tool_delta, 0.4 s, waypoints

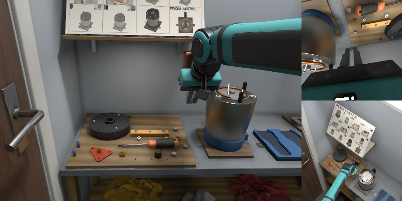R 140 275 641, -6 86 51, -99 1 -12, 12. Base. Camera 451, 1 41 91, 100 -3 0

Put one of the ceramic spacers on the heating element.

R479432439502500505497 B500500500
